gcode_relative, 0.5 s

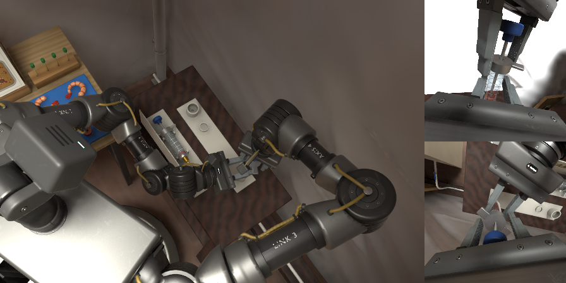R 475 -240 210, 0 0 -100, -9 100 0, 56. L 471 -237 171, 78 -60 -17, -61 -79 -1, 32. Base. Camera 70 -240 1248, 35 12 -93, 55 -83 10

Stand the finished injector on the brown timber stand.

T1 G91 G1 X-0.6 Y-0.3 Z65.0
T2 G91 G1 X0.5 Y0.1 Z-0.1 A0.0 B0.0 C0.0 S0.0
